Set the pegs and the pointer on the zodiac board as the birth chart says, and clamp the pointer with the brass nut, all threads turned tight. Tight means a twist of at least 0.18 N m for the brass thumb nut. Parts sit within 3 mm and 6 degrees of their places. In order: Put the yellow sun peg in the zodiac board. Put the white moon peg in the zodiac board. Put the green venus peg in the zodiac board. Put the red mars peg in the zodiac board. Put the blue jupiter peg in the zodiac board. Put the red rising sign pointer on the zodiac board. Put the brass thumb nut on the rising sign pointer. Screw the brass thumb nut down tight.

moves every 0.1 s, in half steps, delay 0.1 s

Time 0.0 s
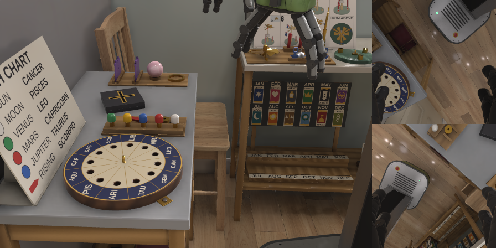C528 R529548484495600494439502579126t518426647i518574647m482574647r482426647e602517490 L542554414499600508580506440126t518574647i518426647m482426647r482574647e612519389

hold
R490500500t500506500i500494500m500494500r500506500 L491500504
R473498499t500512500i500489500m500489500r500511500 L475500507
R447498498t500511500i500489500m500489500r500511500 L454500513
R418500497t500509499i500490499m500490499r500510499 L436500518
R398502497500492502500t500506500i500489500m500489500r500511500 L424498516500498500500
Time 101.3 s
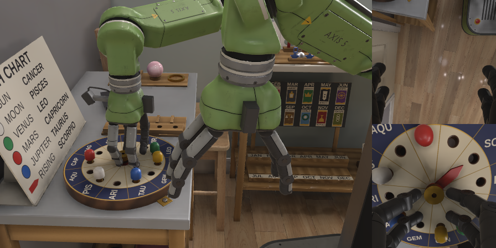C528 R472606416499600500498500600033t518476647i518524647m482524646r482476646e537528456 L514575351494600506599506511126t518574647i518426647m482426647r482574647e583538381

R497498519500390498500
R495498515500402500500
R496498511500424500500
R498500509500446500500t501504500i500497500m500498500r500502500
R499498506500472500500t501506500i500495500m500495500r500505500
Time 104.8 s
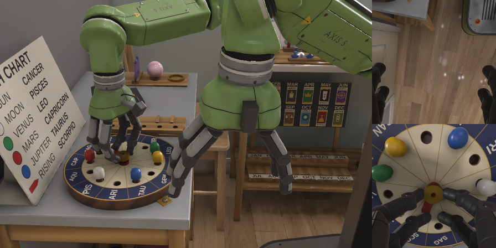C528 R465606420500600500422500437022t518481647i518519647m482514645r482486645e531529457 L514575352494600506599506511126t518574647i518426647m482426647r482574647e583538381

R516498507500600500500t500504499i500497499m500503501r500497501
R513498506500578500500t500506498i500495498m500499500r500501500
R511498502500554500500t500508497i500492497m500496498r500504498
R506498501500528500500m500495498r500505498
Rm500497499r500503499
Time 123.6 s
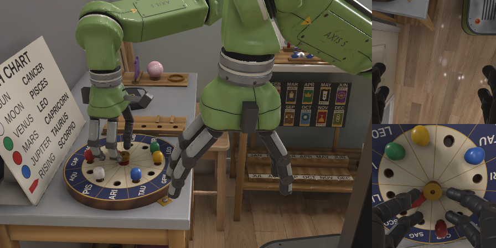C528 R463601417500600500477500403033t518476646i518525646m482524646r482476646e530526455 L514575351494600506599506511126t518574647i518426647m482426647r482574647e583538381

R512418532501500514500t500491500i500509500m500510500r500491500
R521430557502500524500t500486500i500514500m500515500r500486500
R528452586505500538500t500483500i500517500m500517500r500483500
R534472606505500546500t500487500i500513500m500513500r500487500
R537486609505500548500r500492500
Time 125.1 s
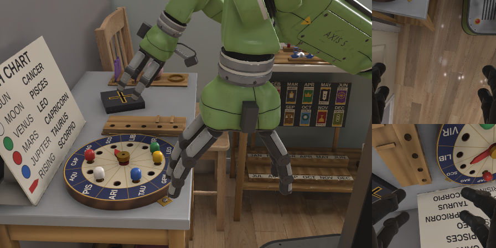C528 R472582451448585505479493403074t518454646i518545646m482545647r482455647e570555480 L514575352494600506599506511126t518574647i518426647m482426647r482574647e583538381

hold
hold
hold
hold
hold
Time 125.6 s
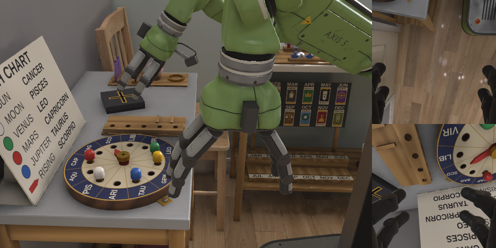C528 R472582451448585505479493403074t518454646i518545646m482545647r482455647e570555480 L514575352494600506599506511126t518574647i518426647m482426647r482574647e583538381

done
